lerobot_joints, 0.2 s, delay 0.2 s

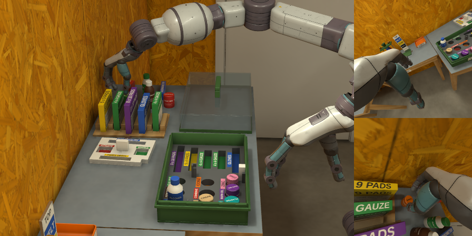R joints 139 44 -109 65 69 -67 67, 994 -455 89, 0 0 -100, 78 -62 0, 42, tips 21 27 153, 30 89 154, 6 89 155. L joints 136 97 -69 124 90 -84 27, 543 500 273, 0 0 -100, -100 0 0, 119, tips 21 14 152, 30 -130 154, 6 -130 154. Torso joints 274. Base. Camera 848 1505 913, -3 -90 -44, -100 5 -2
{"right_j1.pos": 138.5, "right_j2.pos": 43.6, "right_j3.pos": -108.7, "right_j4.pos": 65.5, "right_j5.pos": 68.7, "right_j6.pos": -66.8, "right_j7.pos": 67.0, "right_grip.pos": 35, "right_thumb_x.pos": 21.3, "right_thumb_y.pos": 26.6, "right_thumb_z.pos": 153.3, "right_index_x.pos": 30.2, "right_index_y.pos": 88.9, "right_index_z.pos": 154.4, "right_middle_x.pos": 5.9, "right_middle_y.pos": 89.5, "right_middle_z.pos": 154.8, "left_j1.pos": 136.4, "left_j2.pos": 97.0, "left_j3.pos": -68.7, "left_j4.pos": 123.6, "left_j5.pos": 89.6, "left_j6.pos": -83.6, "left_j7.pos": 27.3, "left_grip.pos": 100, "left_thumb_x.pos": 21.5, "left_thumb_y.pos": 13.7, "left_thumb_z.pos": 151.9, "left_index_x.pos": 29.9, "left_index_y.pos": -129.6, "left_index_z.pos": 153.6, "left_middle_x.pos": 5.8, "left_middle_y.pos": -130.1, "left_middle_z.pos": 154.5, "t1.pos": 274.2, "forward.pos": 0.0, "left.pos": 0.0, "turn_left.pos": 0.0}

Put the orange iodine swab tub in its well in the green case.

{"right_j1.pos": 137.6, "right_j2.pos": 43.5, "right_j3.pos": -110.7, "right_j4.pos": 66.3, "right_j5.pos": 67.6, "right_j6.pos": -64.1, "right_j7.pos": 69.0, "right_grip.pos": 34, "right_thumb_x.pos": 21.3, "right_thumb_y.pos": 28.6, "right_thumb_z.pos": 153.3, "right_index_x.pos": 30.2, "right_index_y.pos": 87.9, "right_index_z.pos": 154.4, "right_middle_x.pos": 5.9, "right_middle_y.pos": 87.5, "right_middle_z.pos": 154.8, "left_j1.pos": 136.6, "left_j2.pos": 96.9, "left_j3.pos": -68.5, "left_j4.pos": 123.6, "left_j5.pos": 89.7, "left_j6.pos": -83.9, "left_j7.pos": 27.3, "left_grip.pos": 100, "left_thumb_x.pos": 21.5, "left_thumb_y.pos": 13.7, "left_thumb_z.pos": 151.9, "left_index_x.pos": 29.9, "left_index_y.pos": -129.6, "left_index_z.pos": 153.6, "left_middle_x.pos": 5.8, "left_middle_y.pos": -130.1, "left_middle_z.pos": 154.5, "t1.pos": 272.3, "forward.pos": -0.1, "left.pos": -0.1, "turn_left.pos": 0.0}
